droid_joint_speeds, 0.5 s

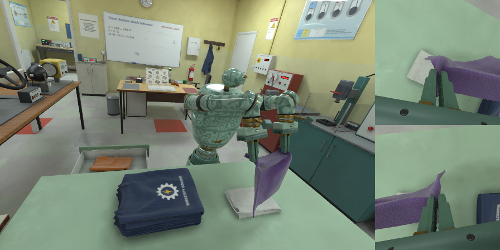R joints 119 10 -85 29 -121 101 -23, 740 -178 1119, 39 12 -91, 21 -98 -4, 5. L joints 123 -17 -101 12 -116 107 8, 692 16 1115, 37 4 -93, 22 -98 4, 6. Torso joints 245. Base. Camera 1167 -596 1459, -87 28 -41, 25 96 13

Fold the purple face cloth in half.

[0.00, 0.01, 0.00, 0.02, 0.00, 0.00, 0.02, 0.94, 0.00, 0.00, 0.00, 0.00, 0.00, 0.01, -0.01, 0.93, 0.000, 0.000, 0.001, 0.000]
